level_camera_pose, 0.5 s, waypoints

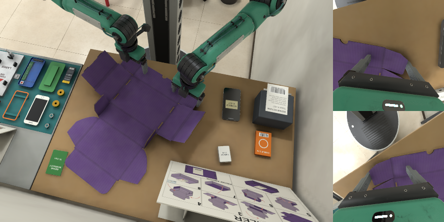R -146 848 556, 2 100 -2, 82 -3 -57, 101. L 65 854 411, -2 100 1, 82 2 -57, 101. Base. Camera 876, -1 93 38, 100 2 0
R463712389502600498582497443101 L516714353498600501582502443101 B500500500

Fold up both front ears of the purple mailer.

R469704385517598488580479444056 L510704357483598511581520444060
